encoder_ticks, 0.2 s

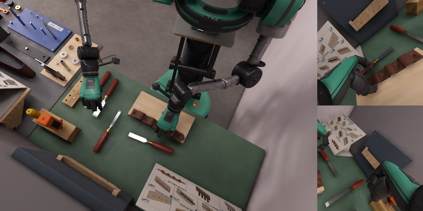R joints 73 91 -95 112 46 -6 35, 495 -353 987, 41 12 -90, 85 31 43, 0, tips 21 44 81, 17 47 124, 6 44 74, -10 40 66, -22 38 60. L joints 35 4 -53 92 4 -80 41, 480 -83 904, 0 0 -100, -97 24 0, 50, tips 15 -14 124, 23 -79 125, 7 -79 125, -10 -40 66, -21 -39 59. Torso joints 337. Base. Camera 679 -84 1732, -33 -5 -94, -25 97 4
2882,3088,966,3327,2571,1975,2447,0,21,44,81,17,47,124,6,44,74,-10,40,66,-22,38,60,2446,2088,1448,3091,2095,1136,2518,50,15,-14,124,23,-79,125,7,-79,125,-10,-40,66,-21,-39,59,337,0,0,2048

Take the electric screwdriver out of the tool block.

2865,3081,1004,3296,2962,1959,2064,0,21,44,81,17,47,124,7,44,74,-10,40,66,-22,38,60,2446,2088,1449,3091,2095,1136,2517,50,15,-13,124,23,-79,125,7,-79,125,-10,-40,66,-21,-39,59,337,0,0,2048
